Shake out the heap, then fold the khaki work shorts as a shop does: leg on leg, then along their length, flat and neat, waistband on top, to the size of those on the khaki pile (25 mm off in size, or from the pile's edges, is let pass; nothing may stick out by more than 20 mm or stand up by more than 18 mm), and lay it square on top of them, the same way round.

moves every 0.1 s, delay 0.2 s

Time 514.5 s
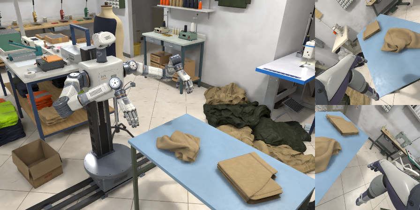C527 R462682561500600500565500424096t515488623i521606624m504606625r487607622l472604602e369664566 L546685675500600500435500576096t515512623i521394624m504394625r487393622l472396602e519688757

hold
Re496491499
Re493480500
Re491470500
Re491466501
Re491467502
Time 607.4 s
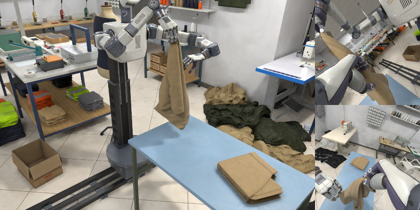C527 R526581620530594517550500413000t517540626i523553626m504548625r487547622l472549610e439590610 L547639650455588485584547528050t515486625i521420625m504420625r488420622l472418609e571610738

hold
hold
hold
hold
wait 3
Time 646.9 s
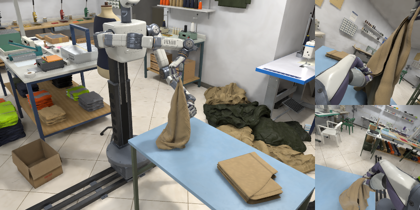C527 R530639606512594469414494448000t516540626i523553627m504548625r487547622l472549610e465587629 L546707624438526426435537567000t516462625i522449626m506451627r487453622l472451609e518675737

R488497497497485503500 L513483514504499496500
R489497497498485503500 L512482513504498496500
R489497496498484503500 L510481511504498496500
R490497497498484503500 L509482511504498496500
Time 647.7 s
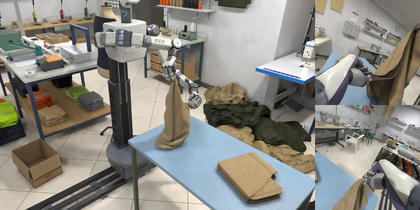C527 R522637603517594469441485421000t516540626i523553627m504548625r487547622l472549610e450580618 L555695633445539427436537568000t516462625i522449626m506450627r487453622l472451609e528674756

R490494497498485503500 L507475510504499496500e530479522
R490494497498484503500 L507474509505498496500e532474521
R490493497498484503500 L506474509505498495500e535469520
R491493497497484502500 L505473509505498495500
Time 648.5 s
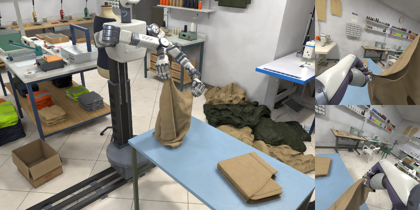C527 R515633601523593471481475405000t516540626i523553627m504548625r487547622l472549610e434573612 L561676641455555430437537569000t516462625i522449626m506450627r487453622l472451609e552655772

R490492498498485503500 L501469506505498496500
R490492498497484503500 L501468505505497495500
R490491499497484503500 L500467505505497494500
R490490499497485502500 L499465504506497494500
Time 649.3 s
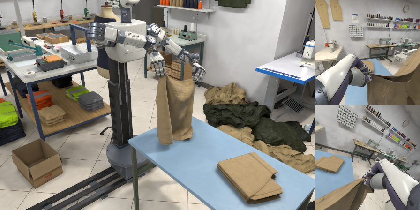C527 R508627600527593474521468408000t516540626i523553627m504548625r487547622l472549610e414569608 L562653646467569436438536570000t516462625i522449626m506450627r487453622l472451609e555651773

R491486500497486502500 L497459504507498494500
R491487500498486502500 L496459504506497494500
R492487499498486503500 L496459504506497494500
R492487500498487502500 L496460503505498494500
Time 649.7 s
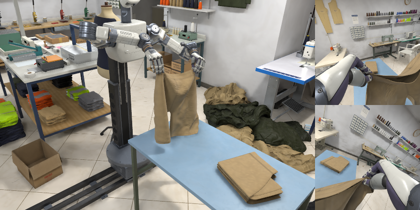C527 R505623599528593476538466414000t516540626i523553627m504548625r487547622l472549610e403568608 L561639647475576440439535571000t516462625i522449626m506450627r487453622l472451609e560645769

R493488500498489502500 L497464503505498495500
R493490501499491501500 L497469503504498496500
R495492500499493501500 L498476502503499496500
R497494500499494501500 L498483501502499497500
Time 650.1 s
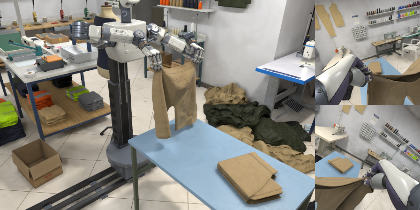C527 R502617599529593478554465424000t516540626i523553627m504548625r487547622l472549610e394568608 L560623649484583446439535571000t516462625i522449626m506450627r487453622l472451609e565638762

R498497500 L499491501
L500496501501500500500
hold
hold
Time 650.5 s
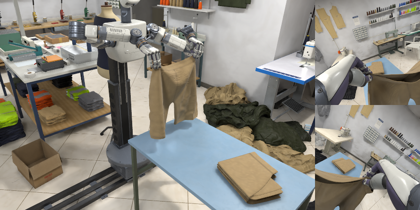C527 R500615599529593479561465429000t516540626i523553627m504548625r487547622l472549610e390568609 L559616650488585449439535571000t516462625i522449626m506450627r487453622l472451609e567633757

hold
hold
R500499500
hold
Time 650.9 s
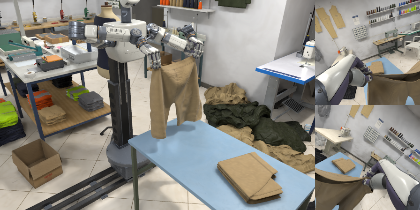C527 R500615599529593480561465429000t516540626i523553627m504548625r487547622l472549610e390568609 L559615650488585449439534572000t516462625i522449626m506450627r487453622l472451609e567633757

hold
hold
hold
hold
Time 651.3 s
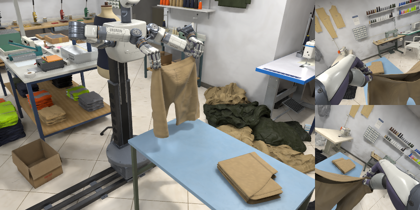C527 R500615599529593480561465429000t516540626i523553627m504548625r487547622l472549610e390568609 L559616650488585449439534572000t516462625i522449626m506450627r487453622l472451609e567633757

hold
hold
hold
hold
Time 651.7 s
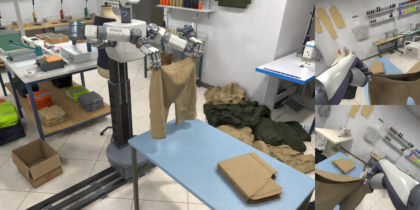C527 R500615599529593480561465429000t516540626i523553627m504548625r487547622l472549610e390568609 L559616650488585449439534572000t516462625i522449626m506450627r487453622l472451609e567633757

hold
hold
hold
hold
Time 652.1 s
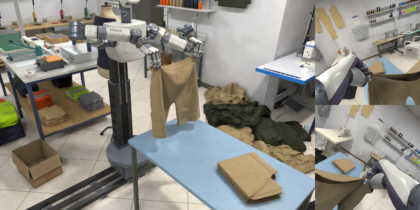C527 R500615599529593480561465429000t516540626i523553627m504548625r487547622l472549610e390568609 L559616650488585449439534572000t516462625i522449626m506450627r487453622l472451609e567633757

hold
hold
hold
hold
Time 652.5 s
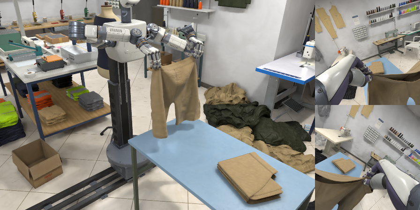C527 R500615599529593480561465429000t516540626i523553627m504548625r487547622l472549610e390568609 L559616650488585449439534572000t516462625i522449626m506450627r487453622l472451609e567633757

hold
hold
hold
hold
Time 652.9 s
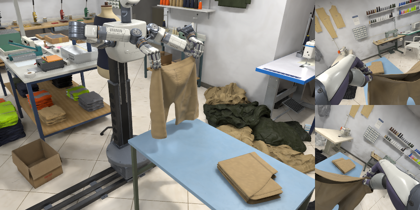C527 R500615599529593480561465429000t516540626i523553627m504548625r487547622l472549610e390568609 L559616650488585449439534572000t516462625i522449626m506450627r487453622l472451609e567633757

hold
hold
hold
hold
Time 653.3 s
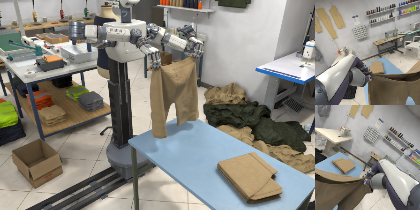C527 R500615599529593480561465429000t516540626i523553627m504548625r487547622l472549610e390568609 L559616650488585449439534572000t516462625i522449626m506450627r487453622l472451609e567633757

hold
hold
hold
hold
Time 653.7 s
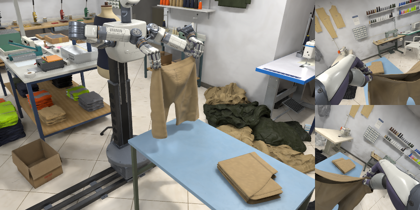C527 R500615599529593480561465429000t516540626i523553627m504548625r487547622l472549610e390568609 L559616650488585449439534572000t516462625i522449626m506450627r487453622l472451609e567633757

hold
hold
hold
hold
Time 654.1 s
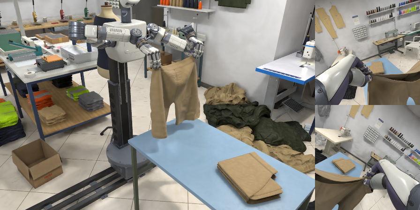C527 R500615599529593480561465429000t516540626i523553627m504548625r487547622l472549610e390568609 L559616650488585449439534572000t516462625i522449626m506450627r487453622l472451609e567633757

hold
hold
hold
hold
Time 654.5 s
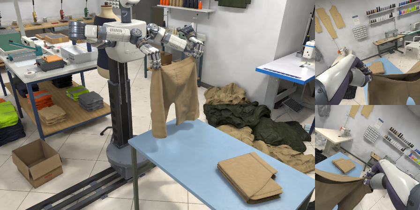C527 R500615599529593480561465429000t516540626i523553627m504548625r487547622l472549610e390568609 L559616650488585449439534572000t516462625i522449626m506450627r487453622l472451609e567633757

hold
hold
hold
hold
